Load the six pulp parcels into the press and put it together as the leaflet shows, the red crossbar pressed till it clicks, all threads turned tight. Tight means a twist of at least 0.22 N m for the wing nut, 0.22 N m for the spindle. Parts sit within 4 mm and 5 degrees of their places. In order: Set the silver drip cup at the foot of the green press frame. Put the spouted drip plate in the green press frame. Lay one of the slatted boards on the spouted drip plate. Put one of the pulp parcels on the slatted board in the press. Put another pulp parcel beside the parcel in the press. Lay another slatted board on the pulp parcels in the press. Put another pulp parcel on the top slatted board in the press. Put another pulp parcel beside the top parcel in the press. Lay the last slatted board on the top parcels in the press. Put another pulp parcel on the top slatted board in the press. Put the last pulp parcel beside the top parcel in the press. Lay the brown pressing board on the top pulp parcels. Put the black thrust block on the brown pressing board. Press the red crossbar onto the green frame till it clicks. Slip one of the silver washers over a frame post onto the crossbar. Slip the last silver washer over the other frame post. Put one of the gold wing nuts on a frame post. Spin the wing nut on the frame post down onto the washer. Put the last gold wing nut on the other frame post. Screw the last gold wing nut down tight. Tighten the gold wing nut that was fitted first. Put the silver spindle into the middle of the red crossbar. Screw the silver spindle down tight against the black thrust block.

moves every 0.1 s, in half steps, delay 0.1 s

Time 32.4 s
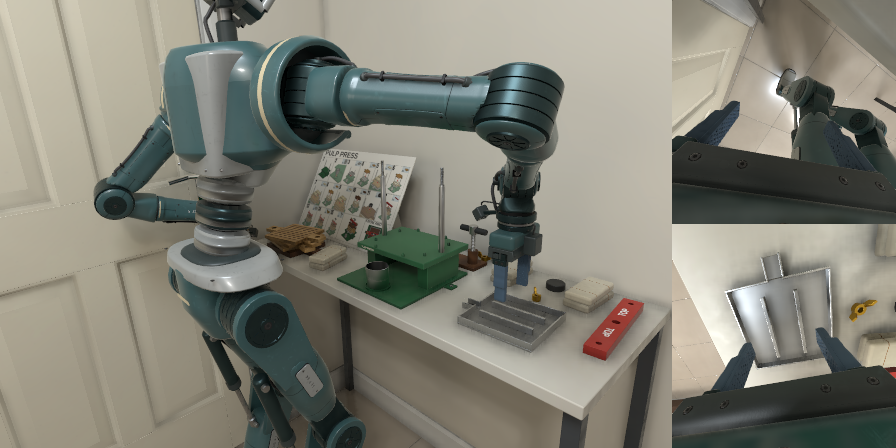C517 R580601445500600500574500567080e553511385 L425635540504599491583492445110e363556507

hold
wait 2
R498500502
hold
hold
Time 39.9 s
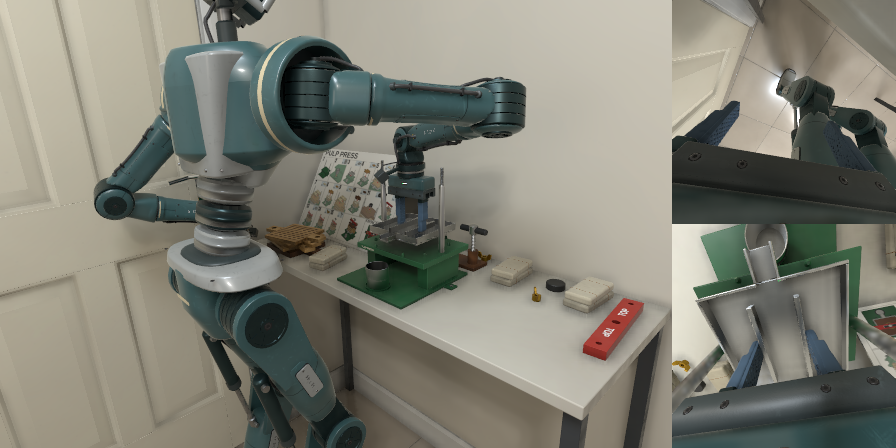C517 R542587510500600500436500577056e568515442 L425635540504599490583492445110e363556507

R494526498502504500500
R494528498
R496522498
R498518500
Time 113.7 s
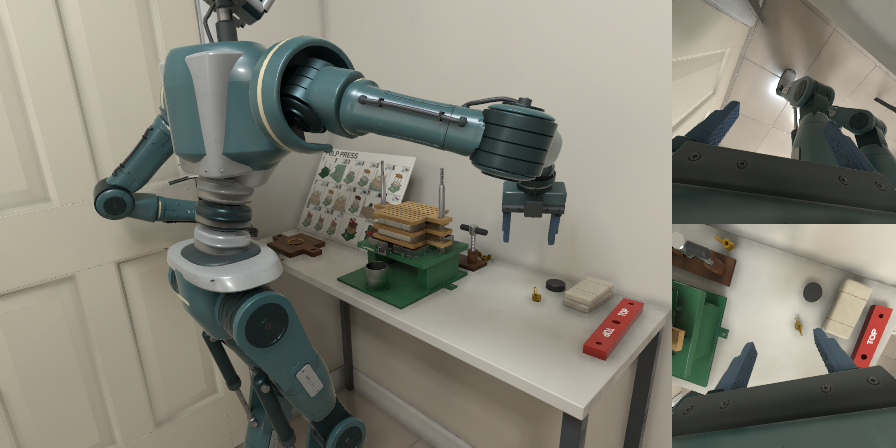C517 R598584466510596526592501461075e553521387 L425635540504599491583492445110e363556507

R567546464476548511500e524526555
R563544466480546513500
R561542468482546515500
R547536473486538514500
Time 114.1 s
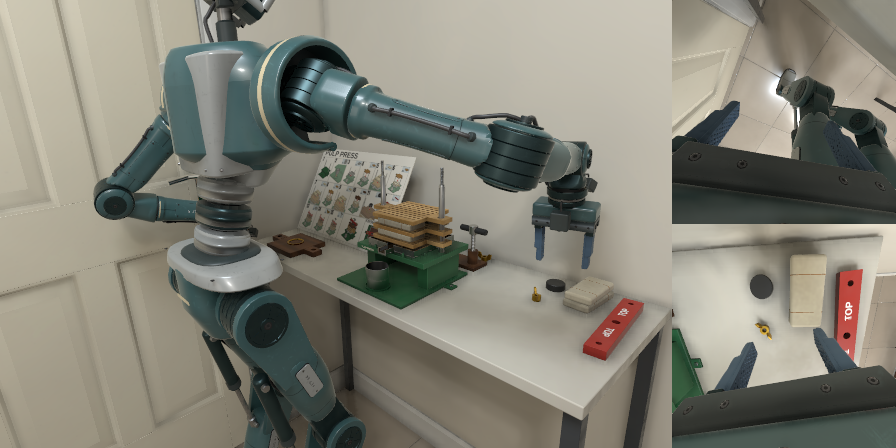C517 R614596457504600505569501428075e559529402 L425635540504599491583492444110e363556507

R534524483490526510500
R518512491494514504500
hold
hold
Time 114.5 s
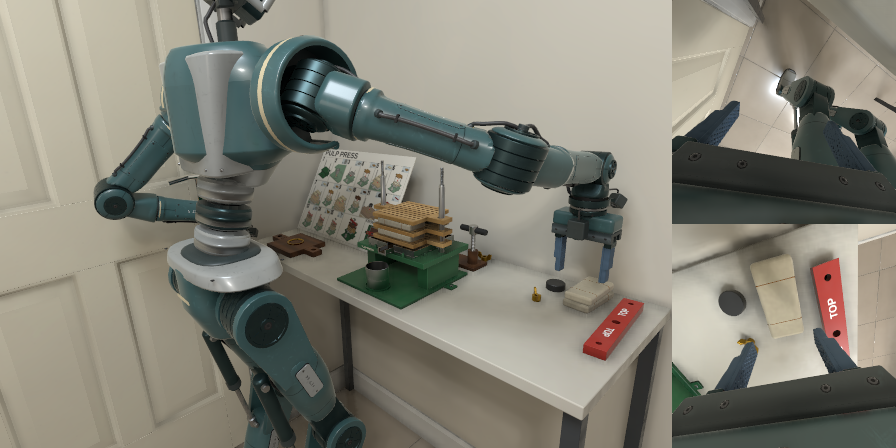C517 R619599455500600500559500419075e561531409 L425635540504599491583492445110e363556507

hold
R506518502500500500497
R512534504
R512542506500498500500
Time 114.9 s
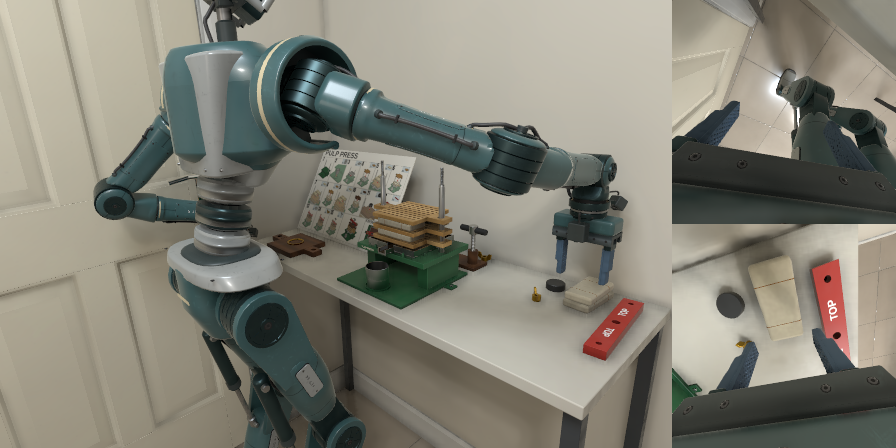C517 R620603455500600500559500419072e561532412 L425635540504599491583492445110e363556507

R510540504
R506538502
R502532500
R502518500
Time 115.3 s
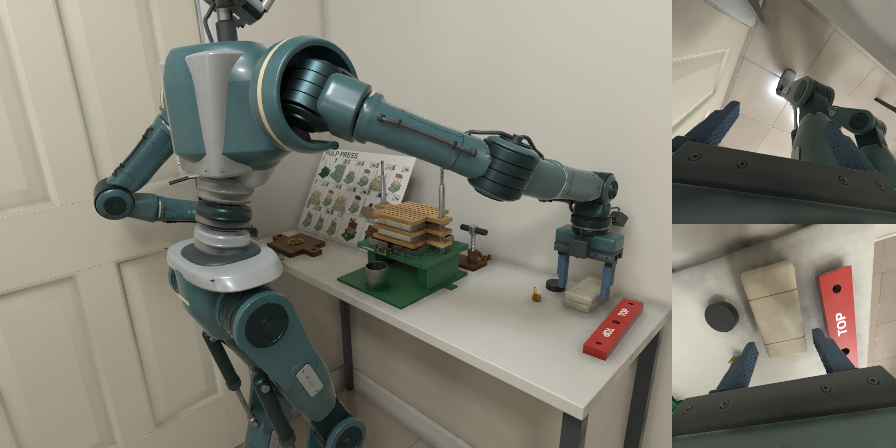C517 R621610456500600500560500420072e561535416 L425635540504599491583492445110e363556507

hold
R500500500
R500500500500500500497
R500500500
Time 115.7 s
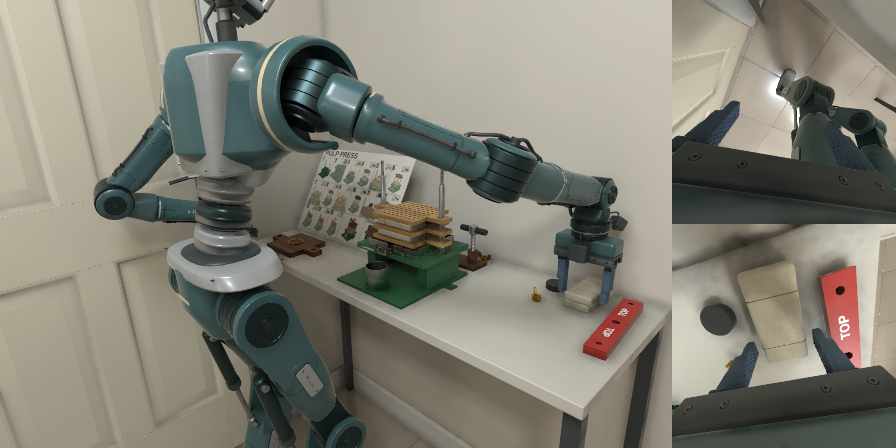C517 R622612456500600500560500420071e561536417 L425635540504599491583492445110e363556507

R500500502500500500497
hold
R500500500500500500497
hold
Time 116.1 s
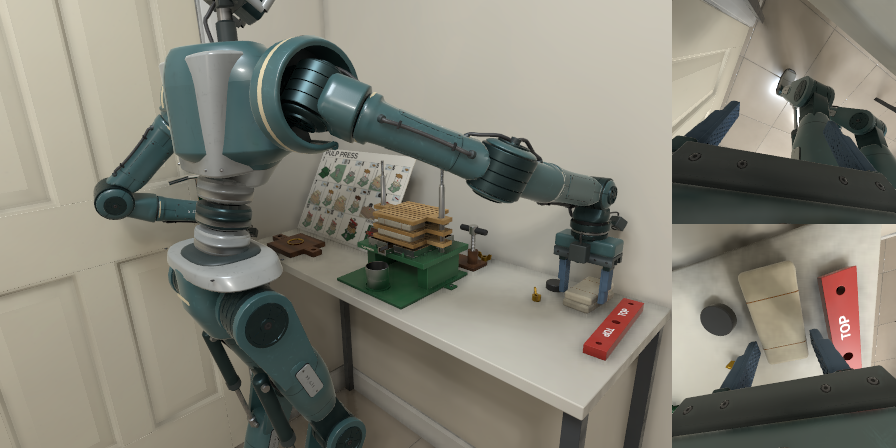C517 R622612456500600500560500420063e561536417 L425635540504599491583492445110e363556507

R500500500500500500497
hold
R500500500500500500497
hold
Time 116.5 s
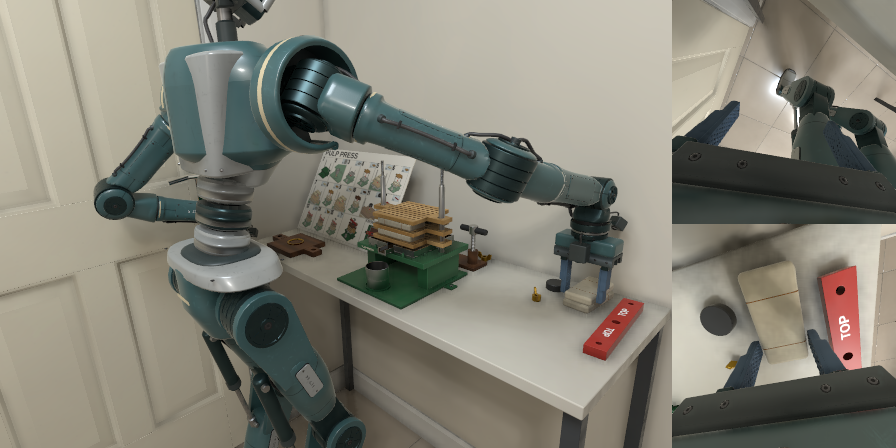C517 R622612456500600500560500420057e561536417 L425635540504599491583492445110e363556507

R500500500500500500497
hold
R500500500500500500497
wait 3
R494474500500498500500
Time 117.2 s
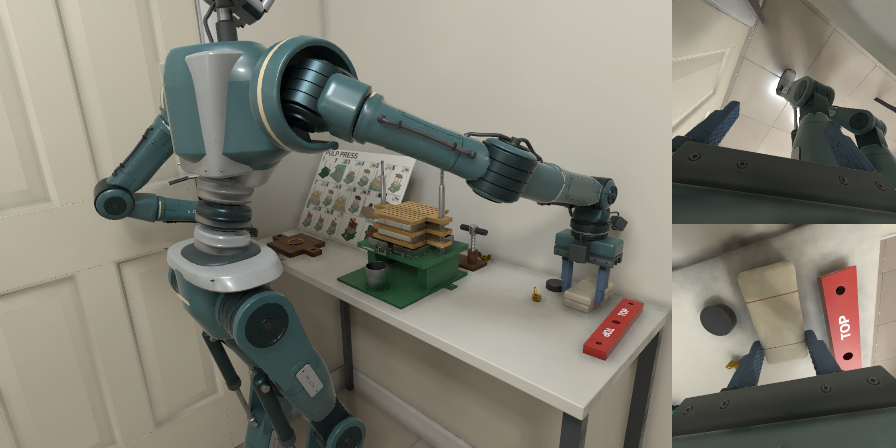C517 R622612456500600500560500420054e561536417 L425635540504599491583492445110e363556507

R486448500500494500500
R460436501502484500500
R430438502502472500500
R412442501500464502500
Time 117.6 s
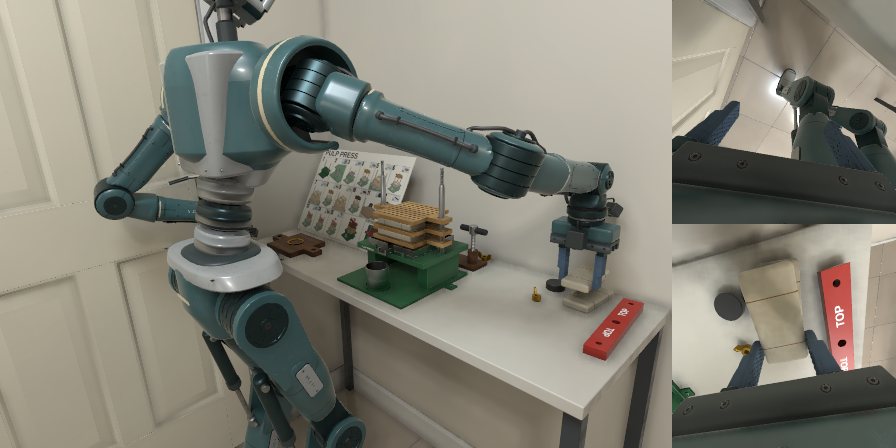C517 R617603456500600500565500424054e561532409 L425635540504599490583492445110e363556507

R406444503500460502500
R406448503500462502500
R404446503500460502500
R404446503500460502500
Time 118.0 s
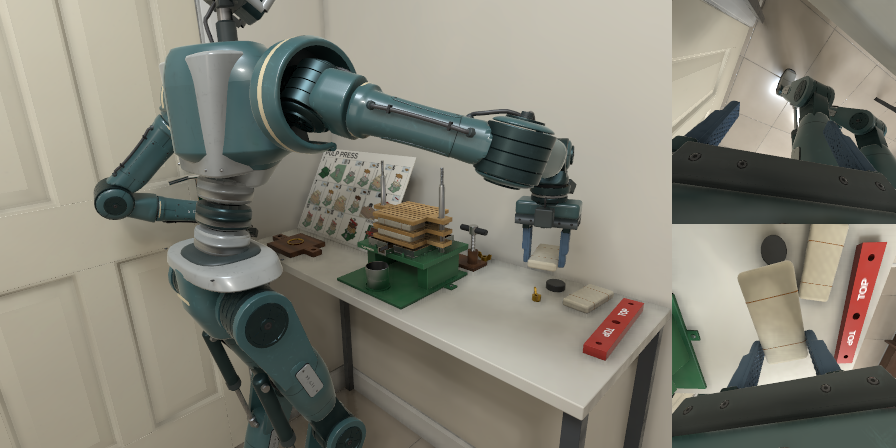C517 R595589457501600500585499447054e556523392 L425635540504599490583492445110e363556507

R406448503500460502500
R406448505502460502500
R406446507502460502500
R406448513500460502500
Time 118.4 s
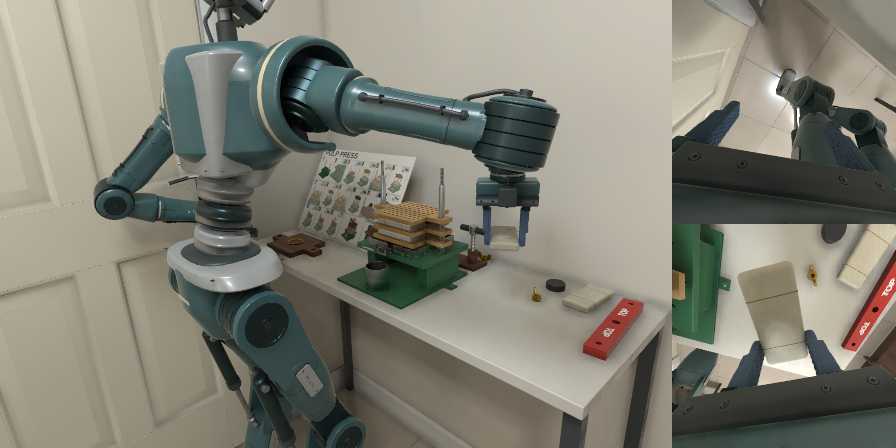C517 R578579457501600500596499471054e553518387 L425635540504599490583492445110e363556507

R405450519500458502500
R407454529500456502500
R409458541500454502500
R416468558500454502500
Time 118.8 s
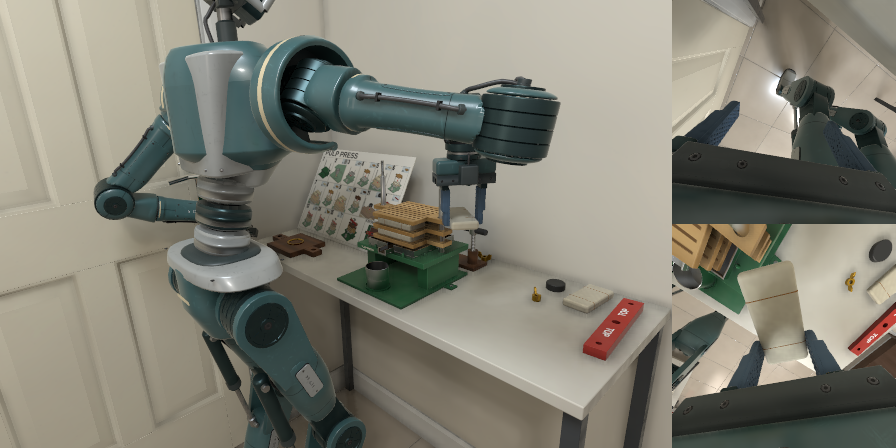C517 R557569461501600500600499502054e554516386 L425635540504599491583492445110e363556507

R428478572500456502500
R442488586500458500500e543542617
R455496597500460500500e541514623
R471500599500460500500e533490617
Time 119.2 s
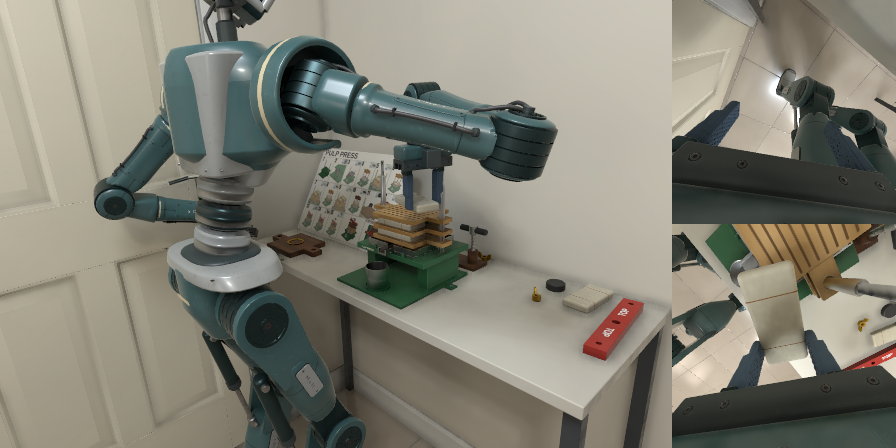C517 R540564479501600500592500538054e564525413 L425635540504599491583492444110e363556507

R487500596500462500500e521490603
R502500580502470500500
R510500556502478502500
R509500528
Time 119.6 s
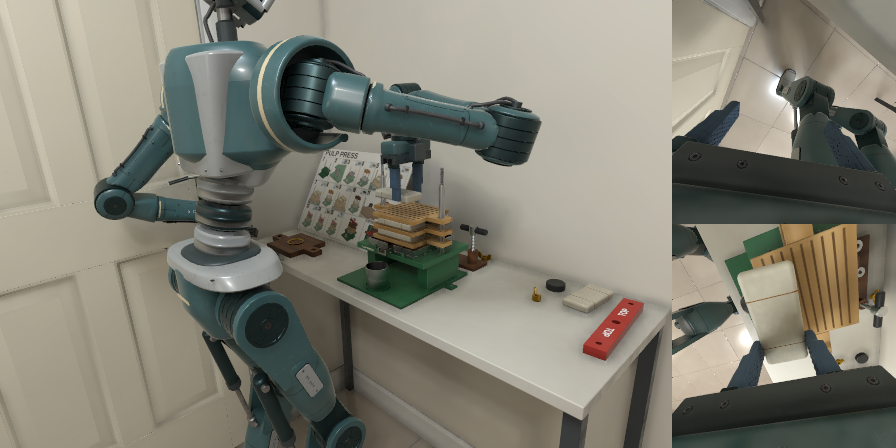C517 R538564496501600500581500559054e567524429 L425635540504599490583492444110e363556507

R504498508500496500500
hold
hold
R504518496502500498500
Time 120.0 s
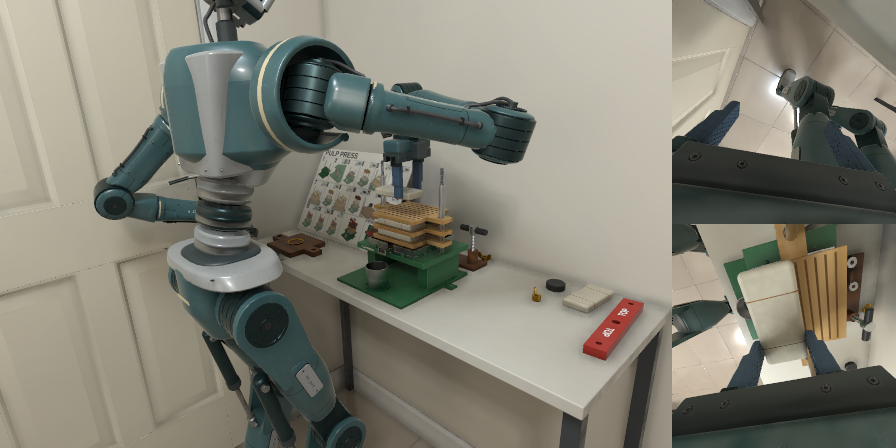C517 R539563500500600499577500563054e567524432 L425635540504599491583492445110e363556507

R508536492500500496500
R506538492
R504534496
R502530498
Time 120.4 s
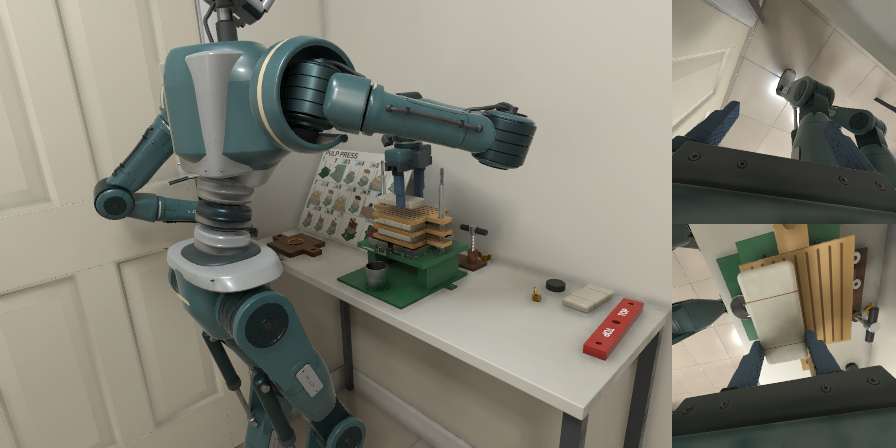C517 R540569499502600499577499563054e566526430 L425635540504599491583492445110e363556507

R500528500500500500504
R500516500
R500504500
hold
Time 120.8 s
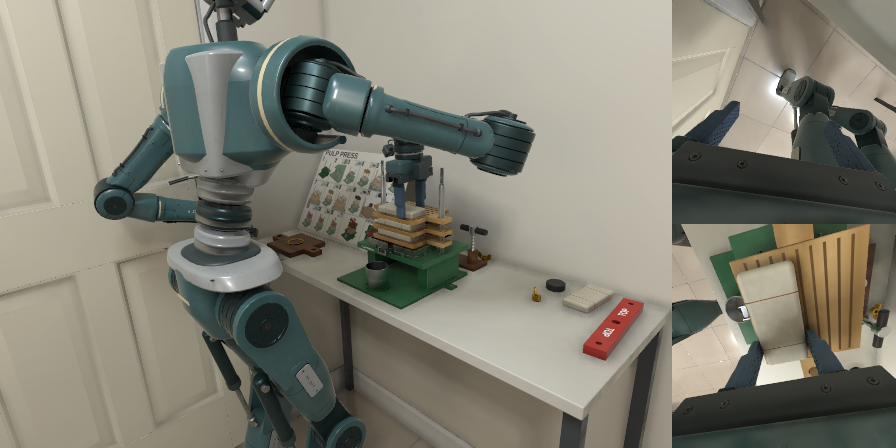C517 R540575498502600499577499563058e565528429 L425635540504599491583492445110e363556507

hold
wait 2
R502476500
R508450496500500500516
R532440483
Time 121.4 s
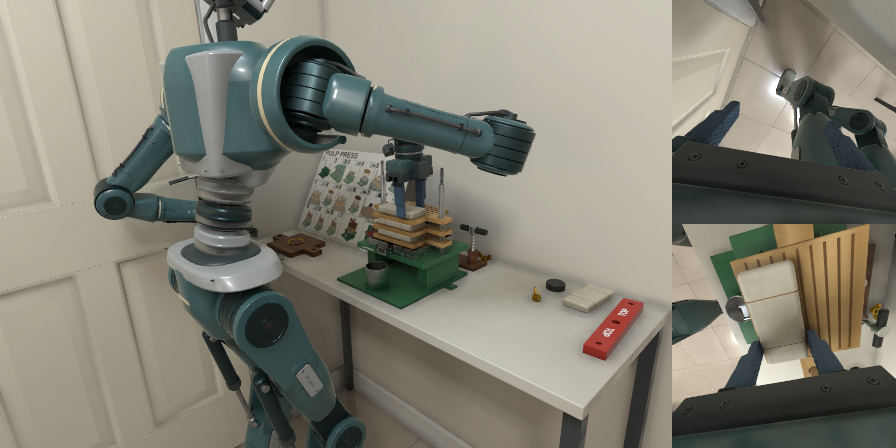C517 R540573498502600499577499563058e566528429 L425635540504599491583492445110e363556507

R557448470500502500500
R577464458500508500500
R587482454500514500500
R591500453500524500500
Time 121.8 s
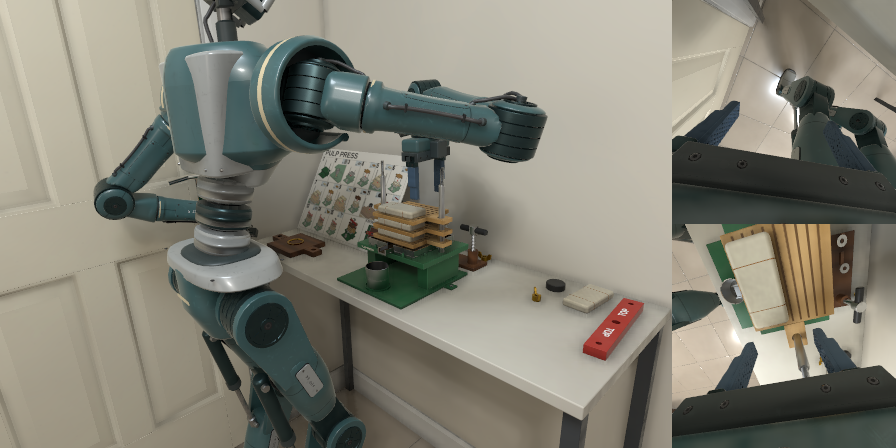C517 R551562493502600500579499562074e567521421 L425635540504599490583492445110e363556507

R589514451500532500500
R585526450500538500500
R585536452500546500500
R581546454498552500500
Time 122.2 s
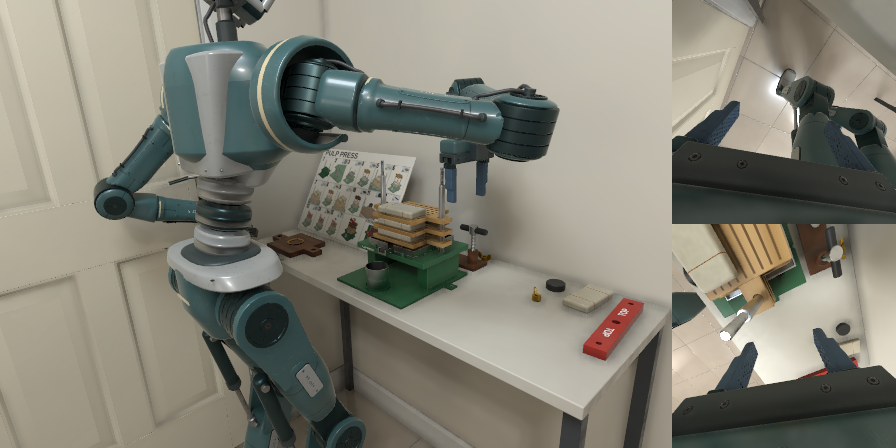C517 R573565481501600500592499539074e563519406 L425635540504599491583492445110e363556507

R577552456498554500500
R575558458500558500500
R573562458500562498500
R571562460500562498500
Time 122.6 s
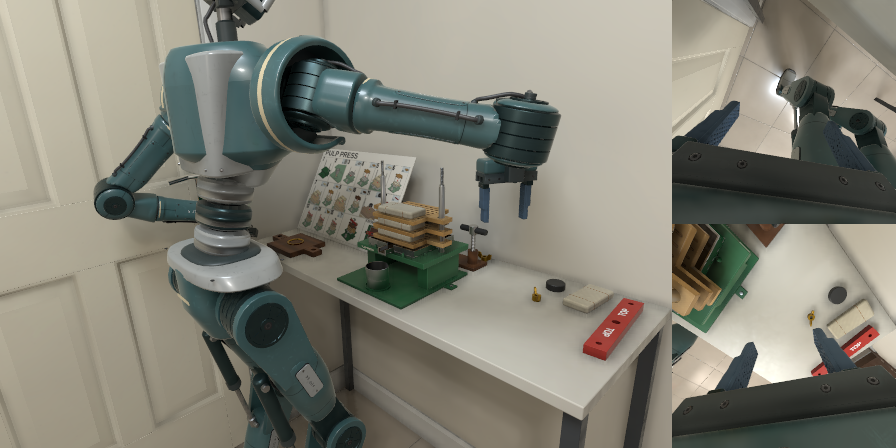C517 R588575473500600499600500503074e562520403 L425635540504599490583492445110e363556507

R569562460500562498500
R569564460500562498500
R569564460500562498500
R569562462502560498500
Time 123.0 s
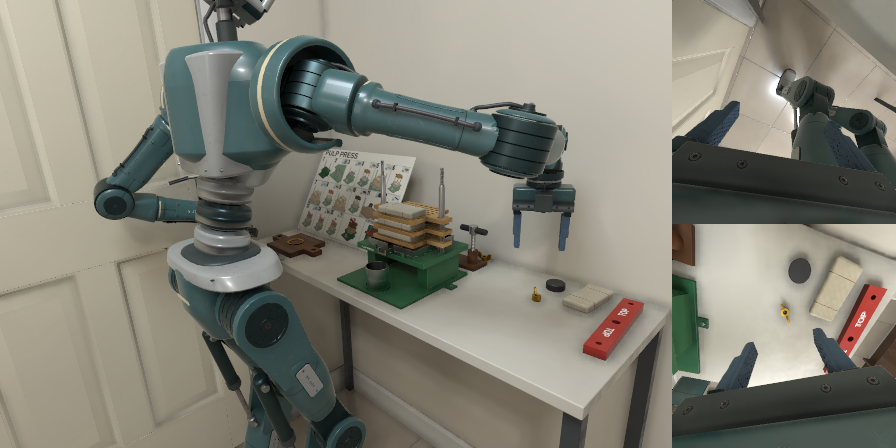C517 R605590463499600499588500452074e561525404 L425635540504599491583492445110e363556507

R563558464502556498500
R551548471500546498500
R539534481500534498500
R520516491500518498500
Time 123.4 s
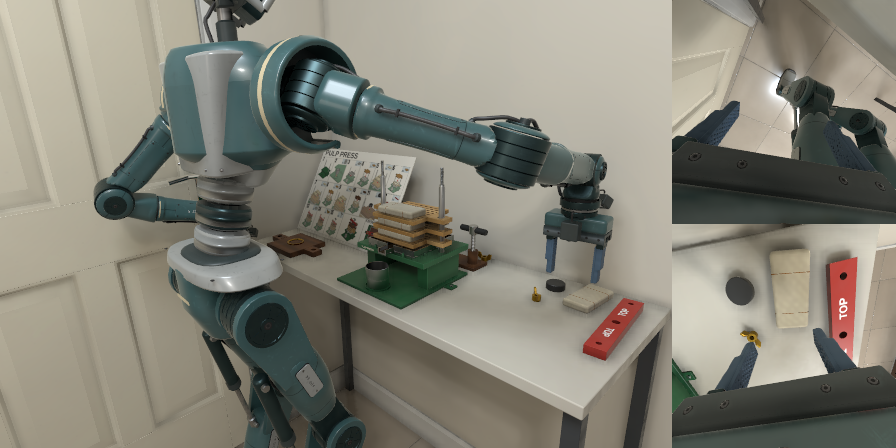C517 R617602455500600500563500422074e562530410 L425635540504599491583492445110e363556507

R506504496
hold
hold
hold
